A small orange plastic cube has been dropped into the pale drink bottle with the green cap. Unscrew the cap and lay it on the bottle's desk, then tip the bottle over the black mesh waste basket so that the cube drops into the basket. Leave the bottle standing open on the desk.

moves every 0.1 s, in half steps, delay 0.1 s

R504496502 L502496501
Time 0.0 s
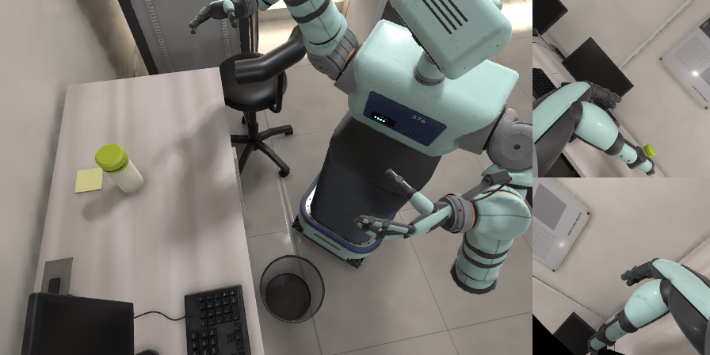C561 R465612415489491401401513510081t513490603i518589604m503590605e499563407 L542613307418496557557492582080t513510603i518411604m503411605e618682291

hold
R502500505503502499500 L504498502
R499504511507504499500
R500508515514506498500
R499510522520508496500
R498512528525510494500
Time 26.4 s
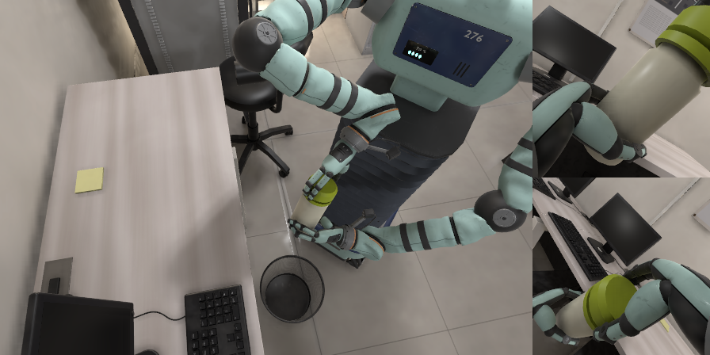C561 R528657333477594474426466442072t512499604i518585605m503583606e492591372 L519685327428501570566534567058t513494604i517417606m503430605e622651318

Rt501488497
hold
Rt500499499m501501499
Rt500502501
hold
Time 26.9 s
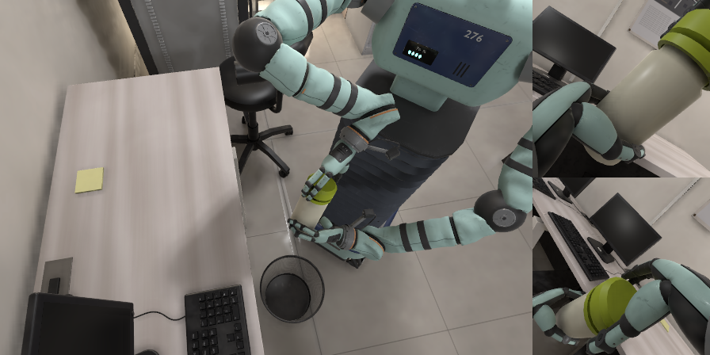C561 R528657333477594474426466442081t513488602i518590604m503589605e492591372 L519685327428501570566534567058t511494604i518417606m503430605e622651318

Ri500499500m500501500 Lt505466494i499511502
hold
hold
hold
hold
R502496501500502500500
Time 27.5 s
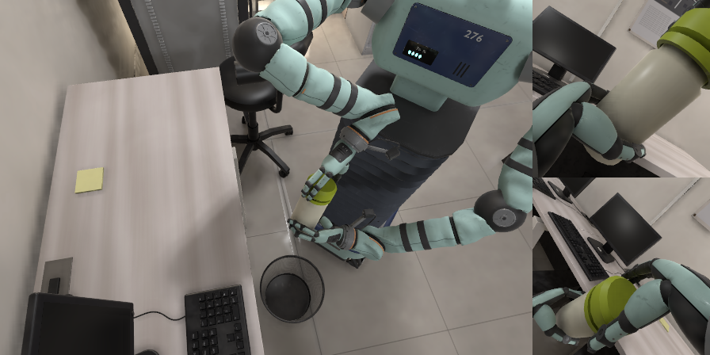C561 R528657333477594474426466442081t513489603i518589604m504590605e492591372 L519685327428501570566534567058t512494604i518417606m503429605e622651318

R502496501497516497500
R502498501492534490500
R502498501486562483500
R503496499480586476500
R503496499477598474500
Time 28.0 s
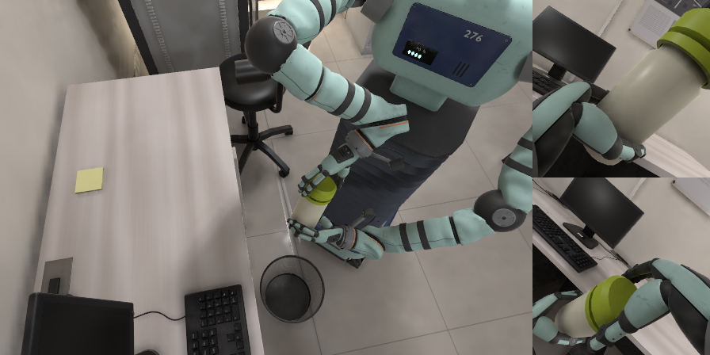C561 R528657333477594475408471475081t513489603i518589604m504590605e498587367 L518685328428501570566534567058t512494604i518417606m503429605e622651318

R502496501477600474500 Lt505466494i499511502
R500496500478600472500
R497496501476600471500
R497496503476600471500
R499496502478598472500
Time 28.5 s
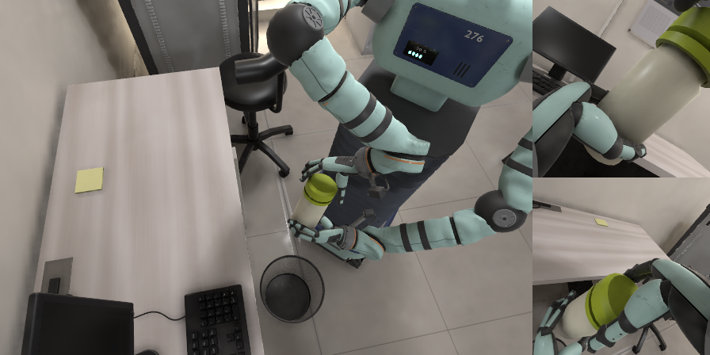C561 R528657332477594474426500567081t513489603i518589604m504590605e507578362 L519685327428501570566534567058t513494604i517417606m503429605e622651318

R498496504478598472500
R498498504476598471500
R498498504475598473500
R498498504477598474500
R500498504478598472500
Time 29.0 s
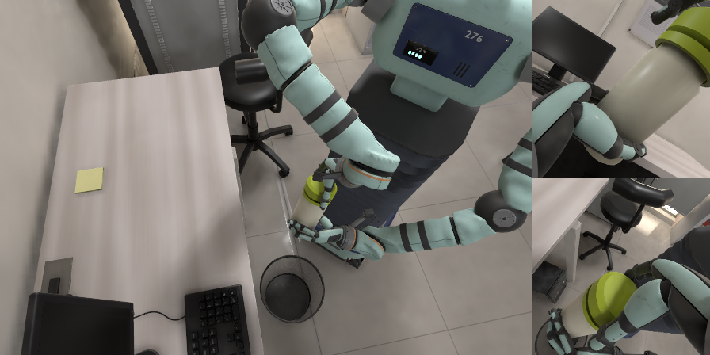C561 R528657333477594475505527596081t513489603i518589604m504590605e497578369 L519685327428501570566534567058t513494604i517416606m503429605e622651318

R500498504476598471500
R500498504476598471500
R500498504475598473500
R501498503475598473500 Li499510502
R503498503473598472500e458500571
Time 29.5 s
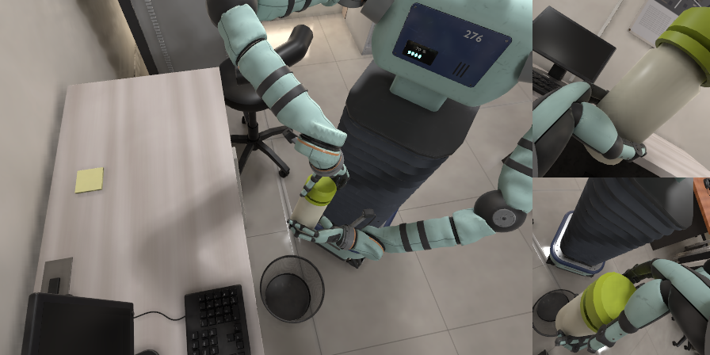C561 R527657333476594476589531532081t513489603i518589604m504590605e480581386 L518685327428501570566534567058t513494604i517416606m503429605e622651318

R501498503474594475500
R503500503477590474500
R508500506477588474500e471546557
R508498506477586474500e472592560
R503498503476590476500
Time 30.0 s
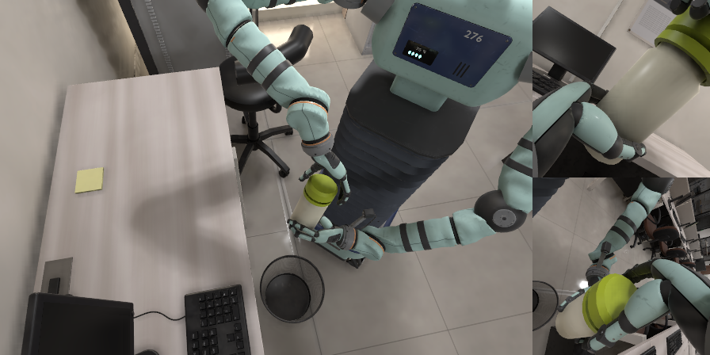C561 R528658333477595477583506444081t513489603i518589604m504590605e472584402 L519685327428501570566534567058t513493604i517416606m503429605e622651318

R504498502473596477500
R503494499471600476500
R503494497470602475500
R503496497471602476500
R504494500471602476500
